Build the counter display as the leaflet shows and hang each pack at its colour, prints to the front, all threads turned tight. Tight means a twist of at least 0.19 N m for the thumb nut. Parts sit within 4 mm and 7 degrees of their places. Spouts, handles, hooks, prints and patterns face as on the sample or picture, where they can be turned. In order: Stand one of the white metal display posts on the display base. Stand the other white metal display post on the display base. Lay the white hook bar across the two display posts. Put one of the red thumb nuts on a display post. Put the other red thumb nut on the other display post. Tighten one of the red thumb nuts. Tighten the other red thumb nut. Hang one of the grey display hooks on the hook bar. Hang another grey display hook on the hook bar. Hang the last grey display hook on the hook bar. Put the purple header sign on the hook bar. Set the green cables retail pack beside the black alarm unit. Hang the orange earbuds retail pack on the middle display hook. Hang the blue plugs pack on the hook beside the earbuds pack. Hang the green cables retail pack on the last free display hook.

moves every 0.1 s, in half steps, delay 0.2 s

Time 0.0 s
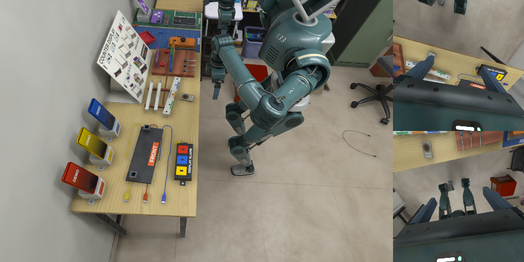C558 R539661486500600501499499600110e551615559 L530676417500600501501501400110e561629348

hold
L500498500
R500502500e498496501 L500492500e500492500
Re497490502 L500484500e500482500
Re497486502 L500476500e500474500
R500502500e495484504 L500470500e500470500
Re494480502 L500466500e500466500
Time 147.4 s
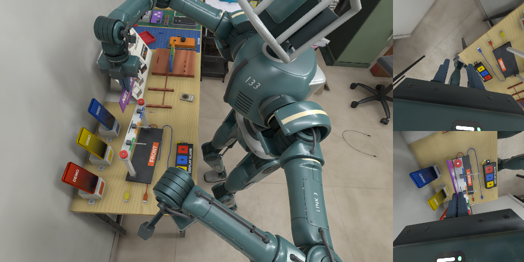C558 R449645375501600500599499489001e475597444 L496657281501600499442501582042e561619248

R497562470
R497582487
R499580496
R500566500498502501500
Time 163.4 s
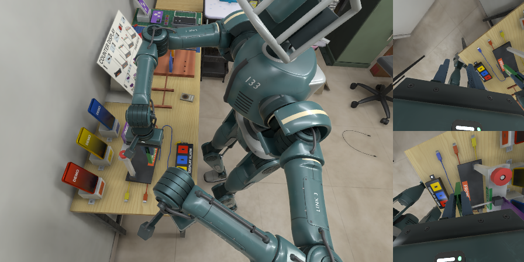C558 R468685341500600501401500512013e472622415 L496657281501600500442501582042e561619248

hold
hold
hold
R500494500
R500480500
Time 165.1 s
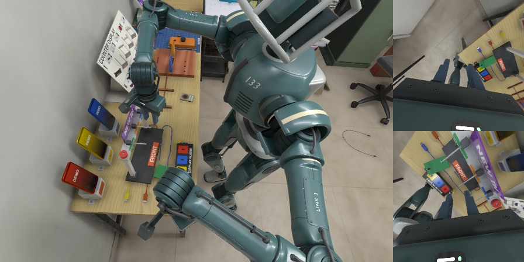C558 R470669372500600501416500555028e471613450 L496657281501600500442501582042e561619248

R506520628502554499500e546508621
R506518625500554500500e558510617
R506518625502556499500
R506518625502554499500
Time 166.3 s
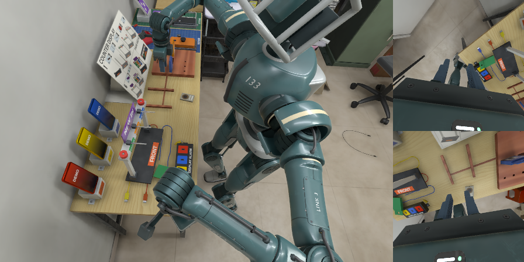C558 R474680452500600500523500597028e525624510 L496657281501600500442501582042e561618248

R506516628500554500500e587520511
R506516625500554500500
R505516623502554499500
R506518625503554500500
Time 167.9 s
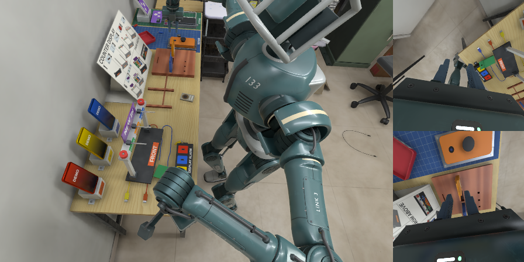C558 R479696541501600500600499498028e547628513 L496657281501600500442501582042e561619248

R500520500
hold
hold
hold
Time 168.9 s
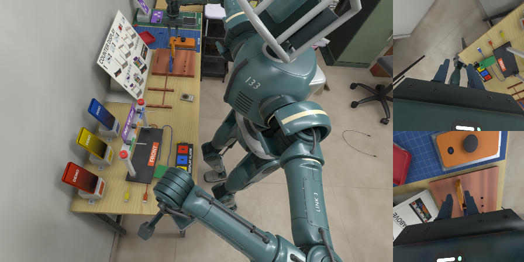C558 R479705542500600500600500497028e545628513 L496657281501600500442501582042e561619248

R497540500
R498538501
R500528500
R500516500500498500500
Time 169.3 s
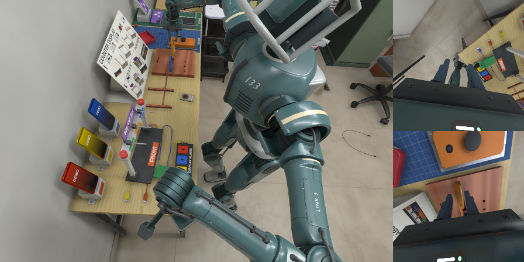C558 R479713542501600500600499497028e540628513 L496657281501600500442501582042e561619248

R500506500
hold
hold
R499500498500500500497
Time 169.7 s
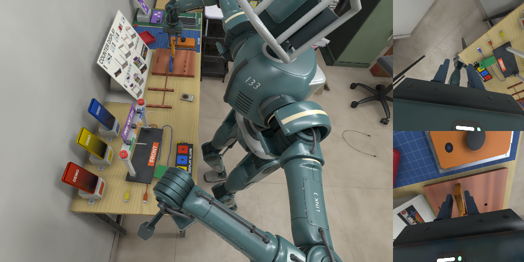C558 R479716542501600500600499498028e539628513 L496657281501600500442501582042e561619248

R499500498500500500496e504510499
R500500500e503508500
R501500502500500500497
hold
R500500500500500500497
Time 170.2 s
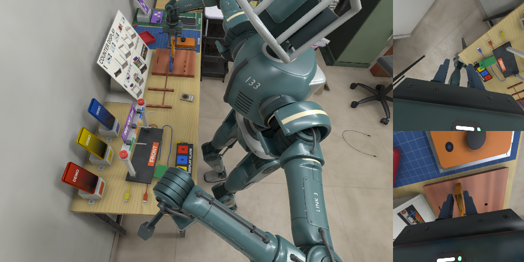C558 R479716541501600500600499498024e540629513 L496657281501600500442501582042e561618248

hold
R500500500500500500497
hold
R500500500500500500497
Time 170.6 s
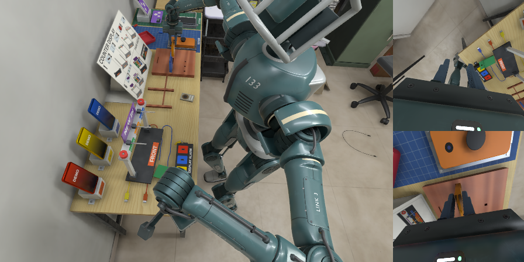C558 R479716542501600500600499498018e540629513 L496657281501600500442501582042e561618248

hold
hold
R500500500500500500497
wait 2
R500490500
R500476500
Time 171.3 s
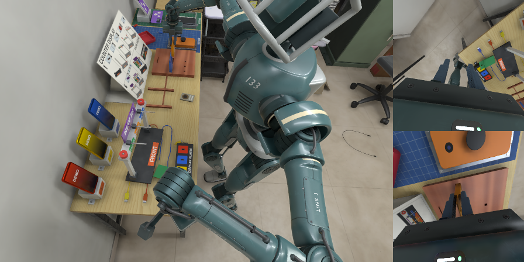C558 R479716542501600500600499498013e540629513 L496657281501600500442501582042e561618248

R502454499
R502430499
R502410499
R502398499
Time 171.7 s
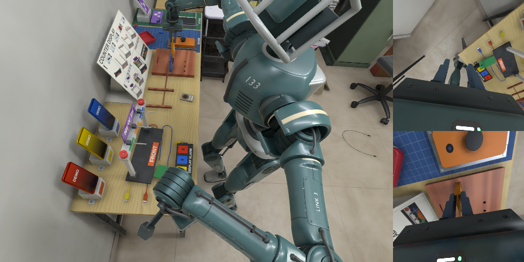C558 R479709542501600500600499498013e544629513 L496657281501600499442501582042e561618248

R501396492e518500501
R501406482e513504500
R499424463e514506499
R501446443
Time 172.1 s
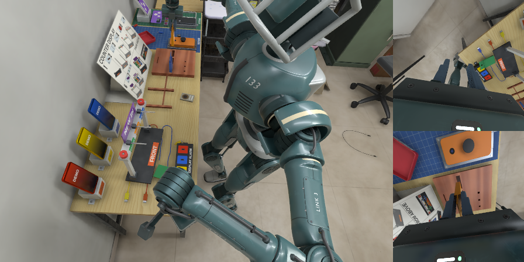C558 R479690541501600500600499498013e548628513 L496657281501600499442501582042e561619248

R500466416499502498500
R500480399
R500486386e514504499
R500488376497502500500e500506500
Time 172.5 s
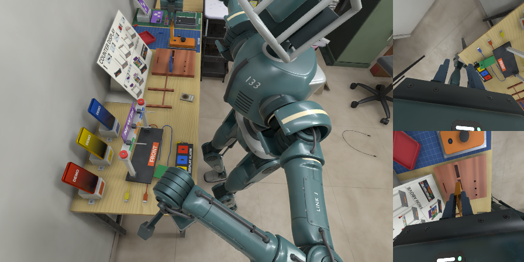C558 R479677529501600500600499497013e552629513 L496657281501600499442501582042e561618248

R500488373e493502501
R502486372499502498500e481496502
R499486374e468496502
R499488372497502500500
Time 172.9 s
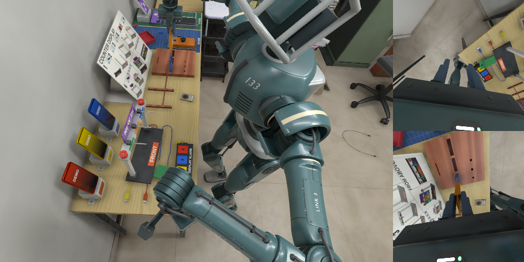C558 R479674500501600500600499496013e551629513 L496657281501600499442501582042e561619248

R499486372
R502488372499502498500
R500488373
R500488373499502498500
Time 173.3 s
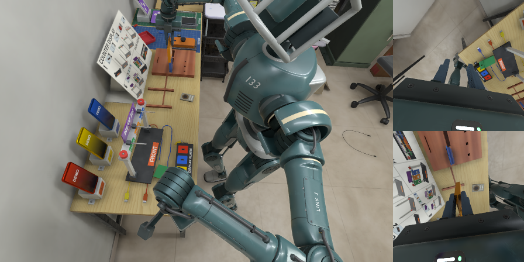C558 R479672477500600500600500495013e543627513 L496657281501600499442501582042e561618248

R499486374
R500486373498502501500
R500486373e384470446
R500486376497502500500
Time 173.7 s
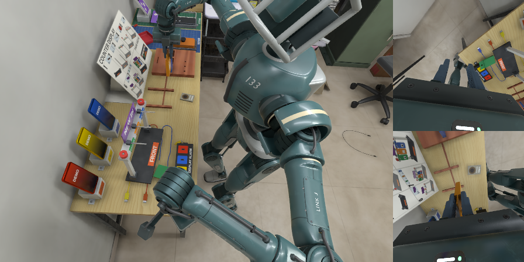C558 R479668446501600500600499493013e517622507 L496657281501600499442501582042e561618248

R499486374499504498500
R500486373
R500486373
R500486373498502501500e417470387
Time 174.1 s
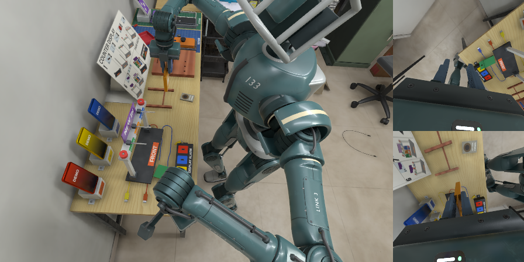C558 R479666423501600500600500492013e498617495 L496657281501600499442501582042e561618248

R500486373e431470382
R501486378498502501500e445476381
R501486380e457480384
R499490392497502500500
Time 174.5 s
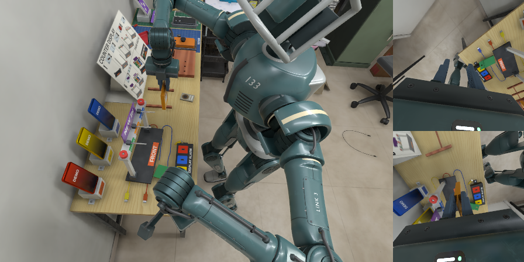C558 R479663396500600500600500490013e479610471 L496657281501600499442501582042e561619248

R494504411
R488524433500502500500
R481552459
R474574477
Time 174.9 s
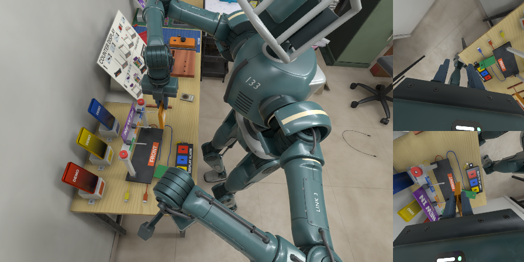C558 R479662373501600500599499489013e472608448 L496657281501600499442501582042e561618248

R474580492
R477574500498500501500
R481554502
R488532501
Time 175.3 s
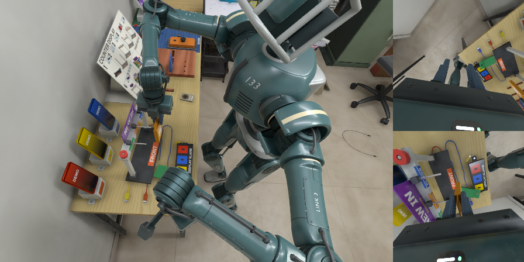C558 R474678367501600500599499488013e470617441 L496657281501600499442501582042e561619248

R496512501
hold
hold
R500500500
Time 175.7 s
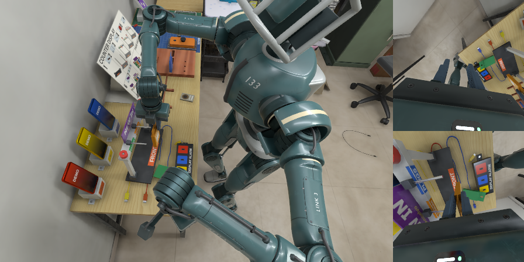C558 R472684367500600500599500488013e470619442 L496657281501600500442501582042e561619248

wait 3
R498500501
R494502502
R488504501498498501500
R484504502
R481502505
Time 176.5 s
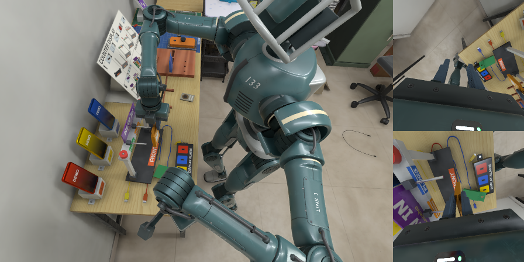C558 R471684367500600500599500489013e470620442 L496657281501600500442501582042e561619248

R478502504
R474504502
R474504502
R477504503
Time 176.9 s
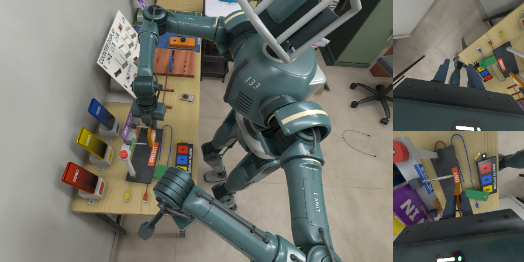C558 R467685368500600499599500489013e470620443 L496657281501600500442501582042e561619248

R483504501
R490506500
R497508500
R500506500
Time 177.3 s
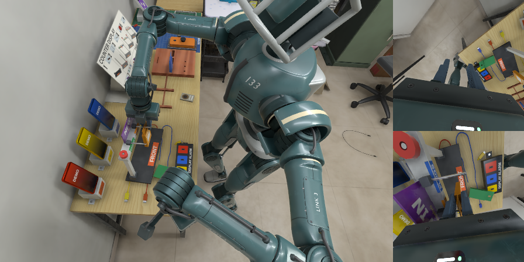C558 R462686368500600499599500489013e470621443 L496657281501600499442501582042e561619248

hold
hold
R500500500500500500510
hold
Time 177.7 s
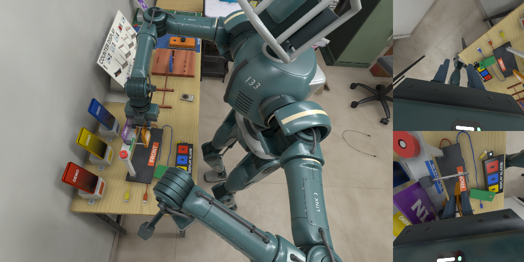C558 R462687369500600499599500489013e470622443 L496657281501600500442501582042e561619248

hold
hold
R500498500
R500486500
R500468500
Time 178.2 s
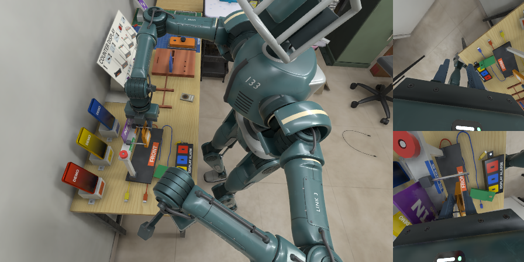C558 R462687369500600499599500489023e470622443 L496657281501600500442501582042e561619248

R501440502e502466503
R502420506e505454506
R504424518
R504446535
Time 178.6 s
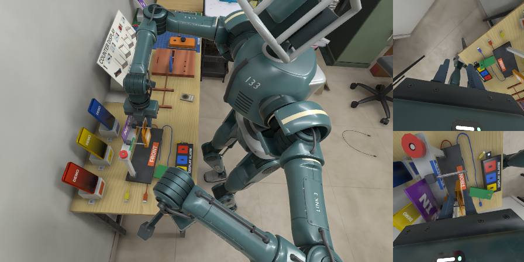C558 R462678369499600499599500489023e470615444 L496657281501600500442501582042e561618248

R506476556
R509500577500498500505
R511512598
R510518614502498499500
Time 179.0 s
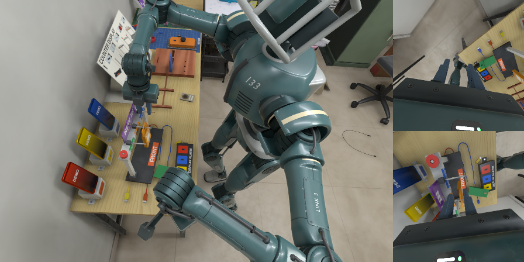C558 R463669378499600499599501489024e473612455 L496657281501600500442501582042e561619248

R512518623502498499500
R515518623e562514612
R515518623500498500500e574514607
R513520624500496500500e584520602
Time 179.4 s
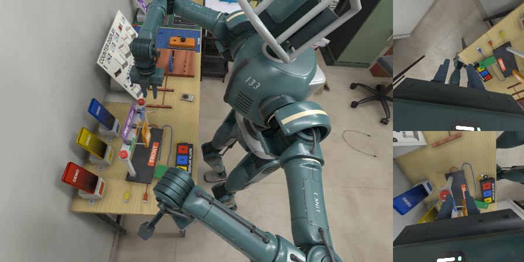C558 R465672399500600499600500491028e480615473 L496657281501600500442501582042e561619248

R513520624e592522593
R513518624502498499500
R512518623
R513518624503498500500
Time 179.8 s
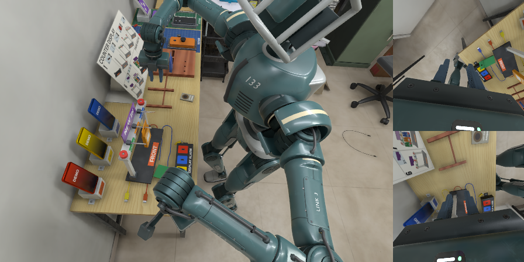C558 R469676429500600499600500493028e503620500 L496657281501600500442501582042e561618248

R514518626
R513518624500498500500e608520538
R513520624500498500500e604520526
R513518624e594518516
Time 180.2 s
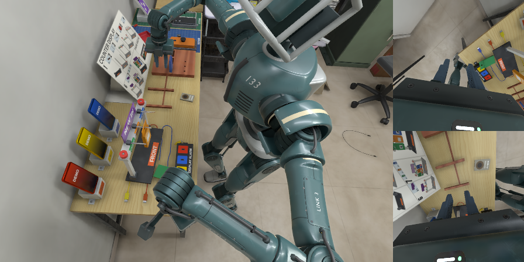C558 R472680455500600500600500494028e527624511 L496657281501600500442501582042e561618248

R513516621503498500500e581512510
R513518621e569512504
R513518614500498500500
R511516605500498500500
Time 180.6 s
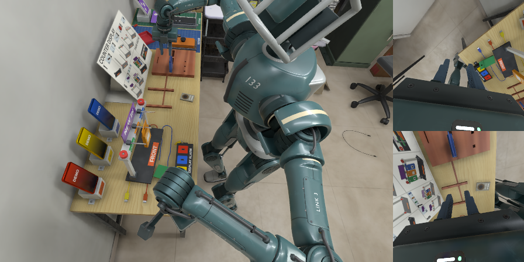C558 R475684482500600500600500496028e545628513 L496657281501600500442501582042e561618248

R508522585
R505530565503498500500
R504552540
R502568522e497504500
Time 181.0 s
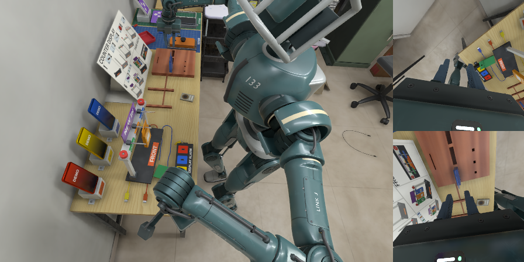C558 R477687501501600499600499497028e551628513 L496657281501600500442501582042e561618248

R500570510
R500556503
R500536500
R499516498
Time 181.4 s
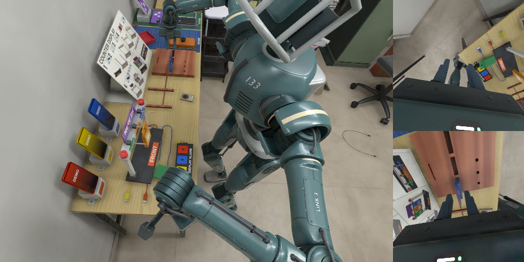C558 R478700507501600500600499497028e550628513 L496657281501600500442501582042e561618248

hold
hold
hold
hold
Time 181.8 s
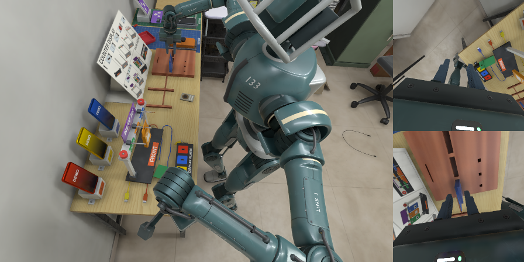C558 R478705507500600500600500497028e549628513 L496657281501600500442501582042e561618248

hold
R500506500
R500514500
R500528500
R497536500
R497540500
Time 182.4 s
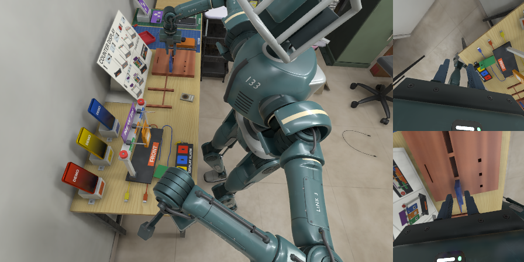C558 R478708507501600500600499497028e548627513 L496657281501600500442501582042e561618248

R497536500
R500524500
R498512501
hold
